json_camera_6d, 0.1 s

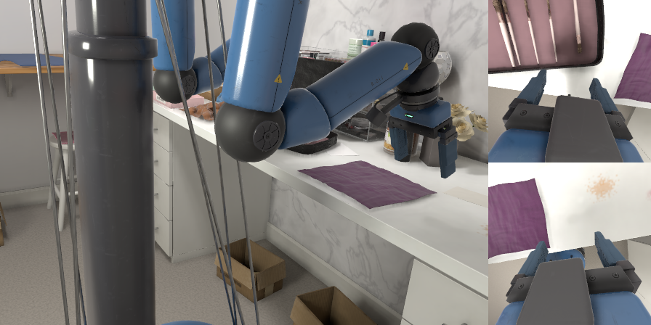R 336 -4 818, 27 83 49, 51 31 -80, 94. L 100 -159 1255, 20 87 46, 54 29 -79, 86. Base. Camera 1126, 6 -94 -32
{"right": {"position": [0.336, -0.004, 0.818], "rotation": [0.815, -0.469, 0.340, 0.512, 0.308, -0.802], "gripper": 0.094}, "left": {"position": [0.100, -0.159, 1.255], "rotation": [0.817, -0.407, 0.410, 0.541, 0.291, -0.789], "gripper": 0.086}, "base": [0.000, 0.000, 0.000]}

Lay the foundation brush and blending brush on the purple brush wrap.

{"right": {"position": [0.337, -0.004, 0.818], "rotation": [0.815, -0.468, 0.340, 0.511, 0.307, -0.803], "gripper": 0.094}, "left": {"position": [0.096, -0.161, 1.291], "rotation": [0.800, -0.381, 0.463, 0.577, 0.280, -0.767], "gripper": 0.084}, "base": [0.000, 0.000, 0.000]}
